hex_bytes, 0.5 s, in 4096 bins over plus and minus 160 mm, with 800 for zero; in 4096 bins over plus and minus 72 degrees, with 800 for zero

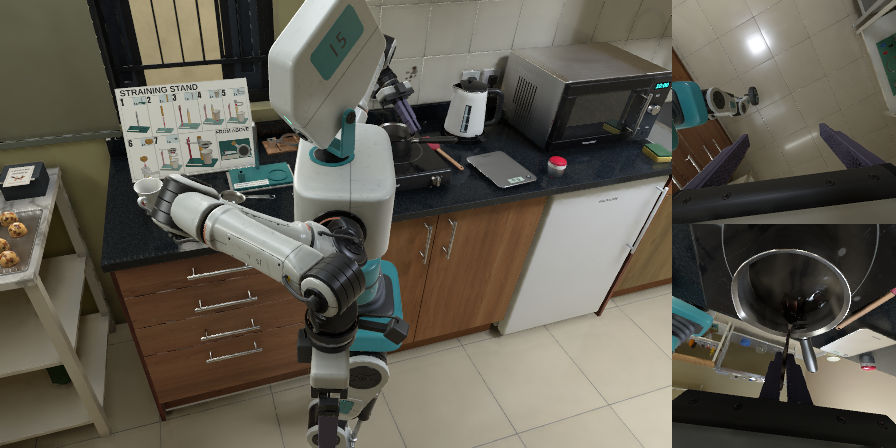R 295 773 1526, 49 61 -62, 77 2 63, 9. L 9 678 417, 0 100 0, -2 0 -100, 128. Base. Camera 1850, 2 62 79, 100 -3 0

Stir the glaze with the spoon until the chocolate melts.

946877658800800800FEF800800800800800800000800800800
